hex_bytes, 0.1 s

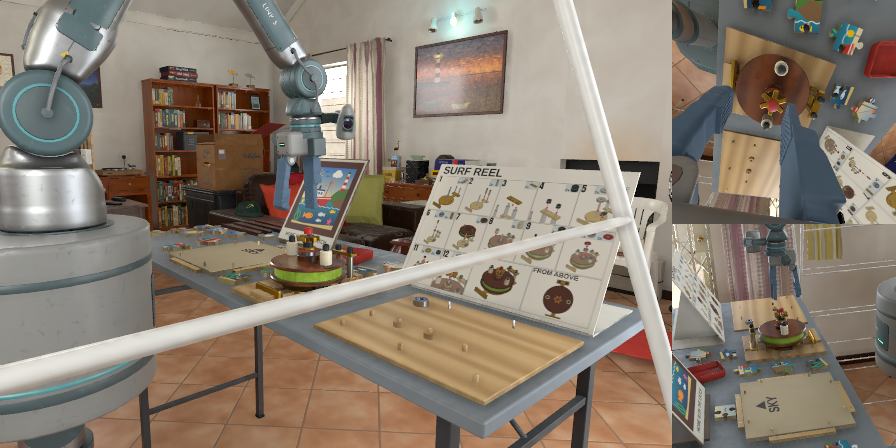R -55 122 1016, 4 100 4, 76 -6 65, 60. Base. Camera 1111, 0 16 99, 100 -1 0

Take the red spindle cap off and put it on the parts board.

7CE7F9890800800800A5B800800800
